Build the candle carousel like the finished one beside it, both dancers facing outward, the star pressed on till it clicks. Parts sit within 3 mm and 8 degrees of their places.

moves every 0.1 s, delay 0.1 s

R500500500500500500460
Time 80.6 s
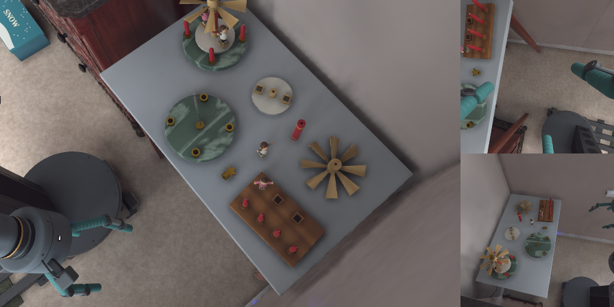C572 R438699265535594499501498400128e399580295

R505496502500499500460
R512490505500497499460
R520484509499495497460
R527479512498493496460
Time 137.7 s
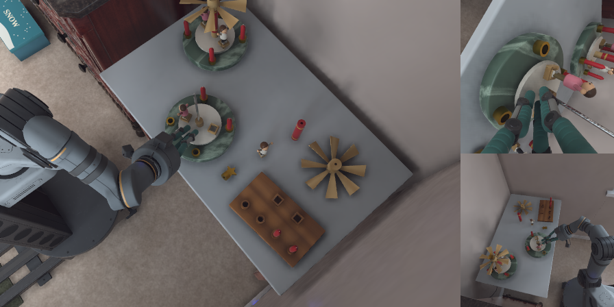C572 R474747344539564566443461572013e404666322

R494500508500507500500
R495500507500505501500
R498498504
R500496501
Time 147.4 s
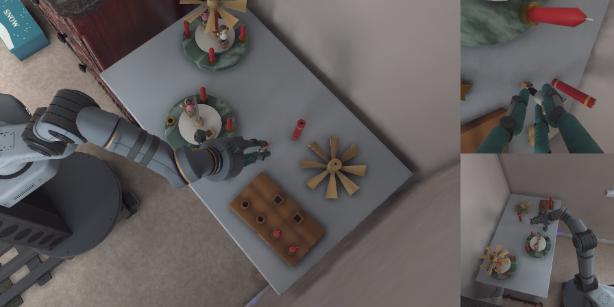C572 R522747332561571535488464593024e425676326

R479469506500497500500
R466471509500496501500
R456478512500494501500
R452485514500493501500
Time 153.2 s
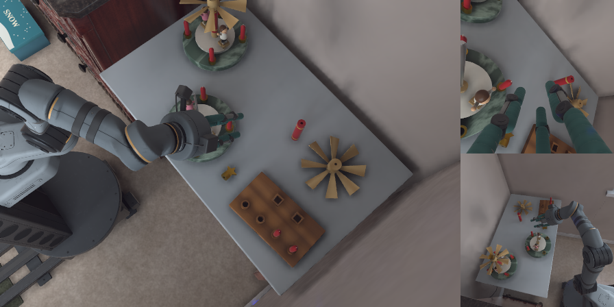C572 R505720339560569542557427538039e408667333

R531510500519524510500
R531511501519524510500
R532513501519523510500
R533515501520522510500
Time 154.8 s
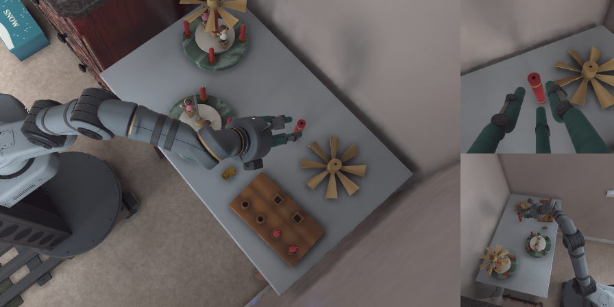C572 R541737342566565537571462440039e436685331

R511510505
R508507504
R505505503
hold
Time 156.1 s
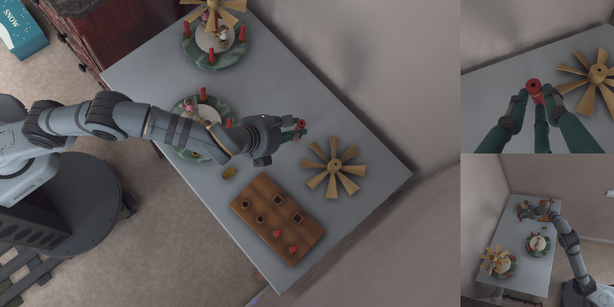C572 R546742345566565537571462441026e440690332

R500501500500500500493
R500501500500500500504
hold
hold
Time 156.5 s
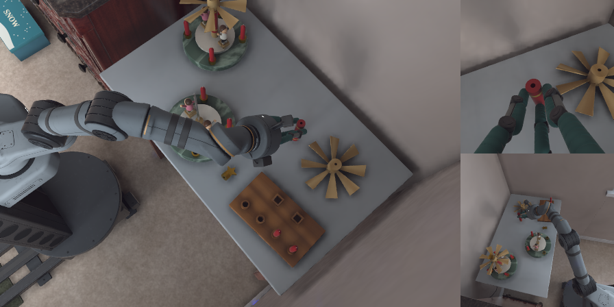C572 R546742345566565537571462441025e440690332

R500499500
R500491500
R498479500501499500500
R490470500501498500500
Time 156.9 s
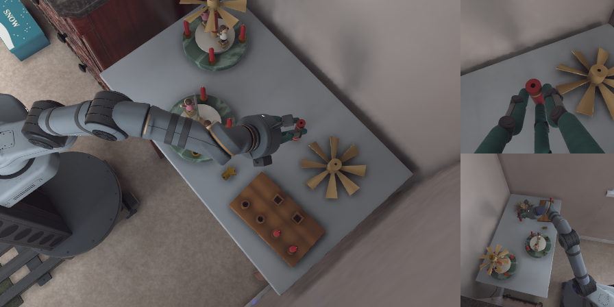C572 R546739345566565537571462441025e440689331

R483465501500497500500
R474462503500496500500
R468463503500495500500
R464465503500494501500
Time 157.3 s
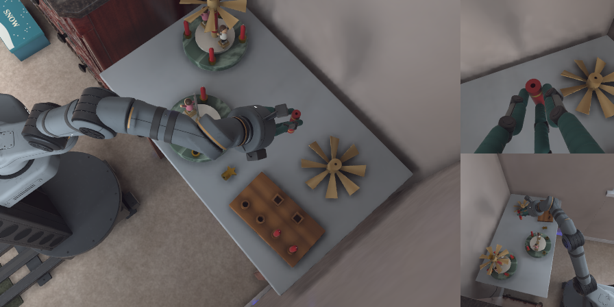C572 R537724346565565540573462444025e431680331

R463466503500494501500
R462467503500493501500
R461468503500493501500
R460469504500493501500
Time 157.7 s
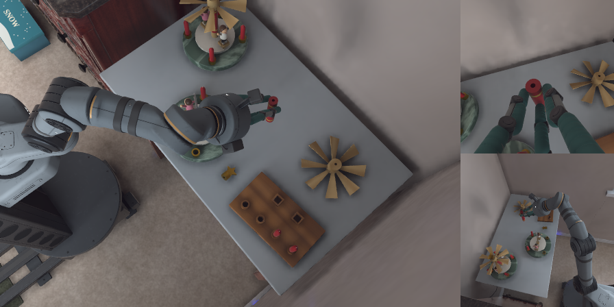C572 R521708347561565545578461451025e419672331

R459469504500492501500
R459470504500492501500
R459470503501493501500
R459471504501494501500
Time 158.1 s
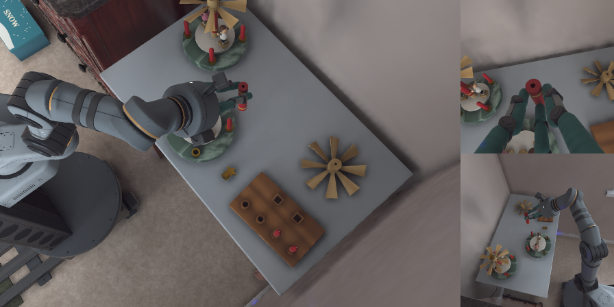C572 R503695348556565551583462459025e409666330

R459473504500494501500
R462478504500494501500
R466485503500495501500
R475496502
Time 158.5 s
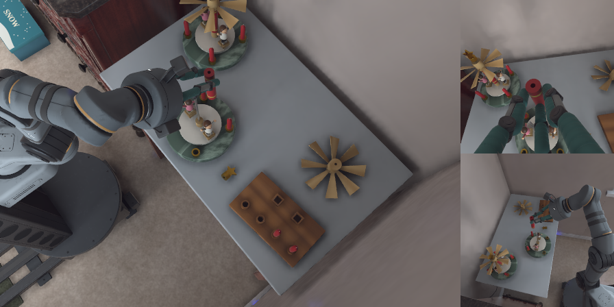C572 R488684350552565555585462464025e401664330

R483504502500498501500
R492505500
hold
R500500500
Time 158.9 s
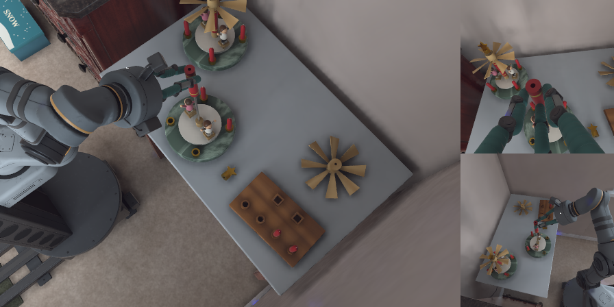C572 R479684350550565556586462467025e395663331

R500500501
hold
R500500500501500500500
R501501500
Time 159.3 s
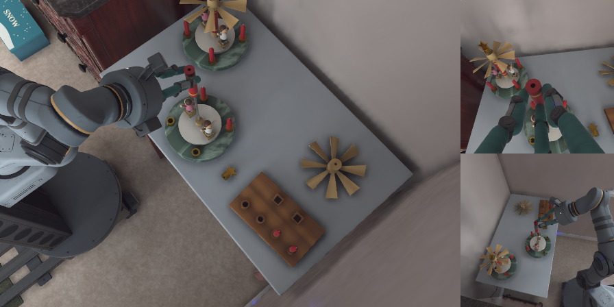C572 R479684350550566557587463467025e395663331

R501503500501500501500
R500505501
R500505500500500500500
R500505500
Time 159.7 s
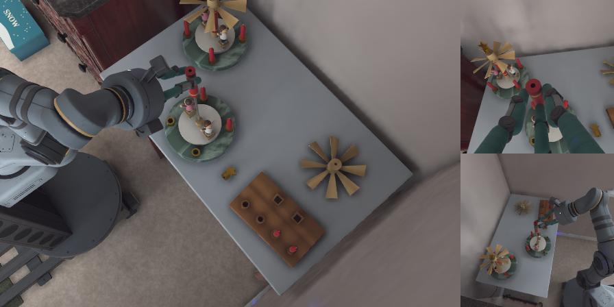C572 R480686351549565558587464466025e395663331

R500506500
R500505500
hold
hold
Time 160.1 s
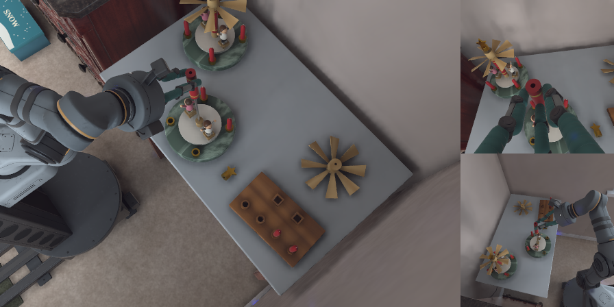C572 R480688351549565557587464466025e394663332

R500500500
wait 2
R500511500
R500523500
R500531500
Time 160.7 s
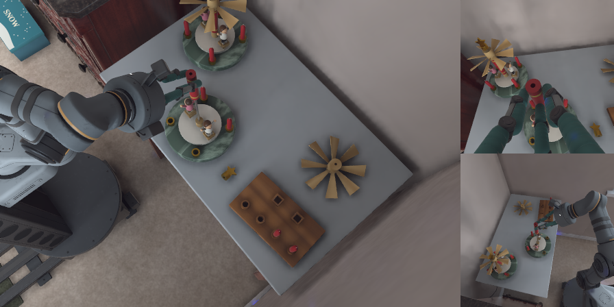C572 R480690350549565557587464466025e394663333

R499536500
R499538500
R500540500
R500539499
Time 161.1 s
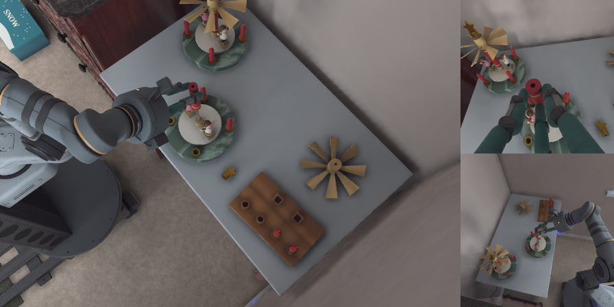C572 R479705351550565558587463466025e391663336

R500537500
R500532500
R500526499
R499516500
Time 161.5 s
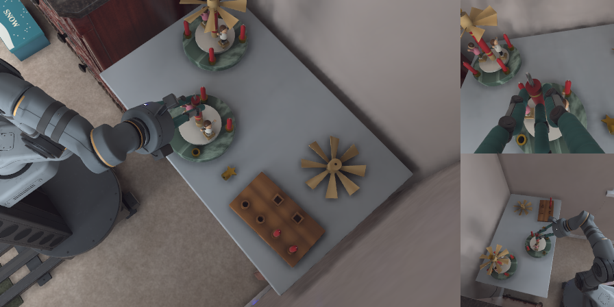C572 R480721351550565558587464466025e392663336

R500507500
R500503500
hold
hold
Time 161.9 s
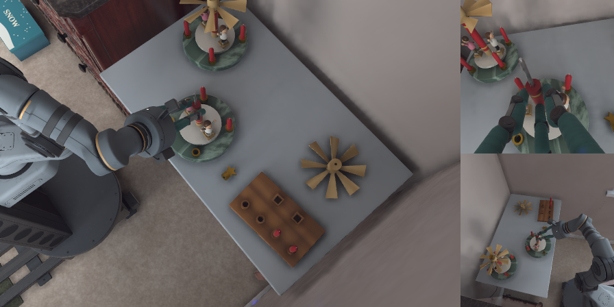C572 R479726351550565558587464466025e393663336

hold
hold
hold
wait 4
R500500500500500500512
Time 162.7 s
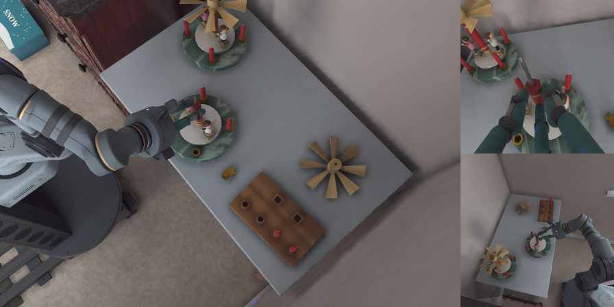C572 R479726351550565558587463466025e393663336

hold
R500500500
hold
hold
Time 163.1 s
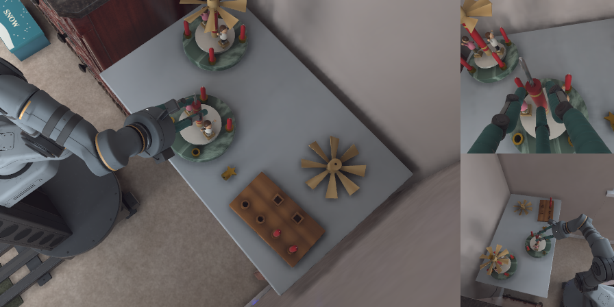C572 R479726351550565558587463466038e393663336

hold
R499497498
R494490492
R492486483500501500500
R495486471500503500500
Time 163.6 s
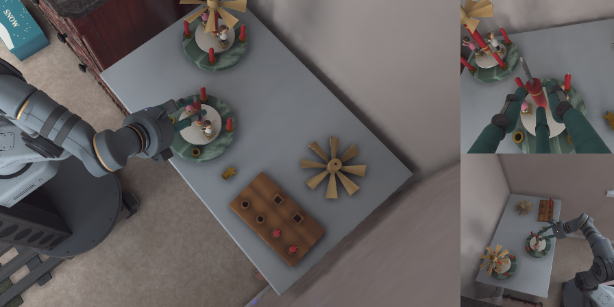C572 R478724349550565557587463466038e392663336

R501491461500505500500
R507498454500507500500
R514504451500509500500
R519507451500510500500
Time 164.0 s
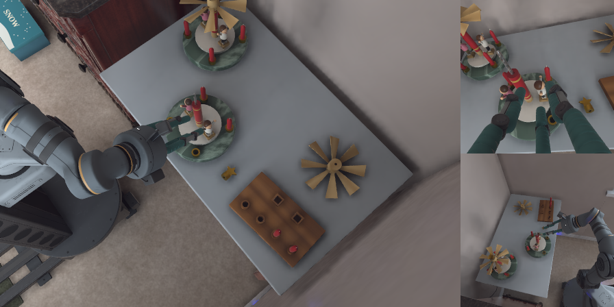C572 R478720333554565553584463460038e392663330

R522509453500511499500
R524510454500511499500
R526510455500512499500
R528511456500513499500
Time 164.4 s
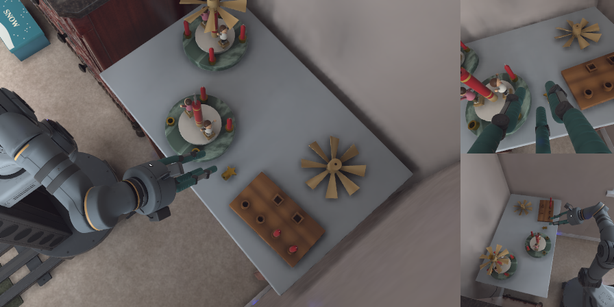C572 R487724312561565545577463448038e400665319

R529511458499512499500
R531511459499512499500
R533512460499512499500
R535513463499511499500
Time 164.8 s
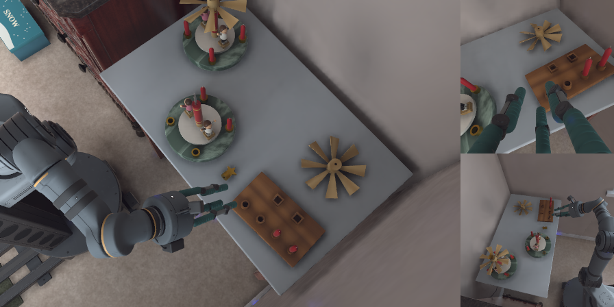C572 R500729293568565534567463435038e408670309

R535513467499510498500
R532513473499508498500
R528512480499506499500
R524511489500504499500
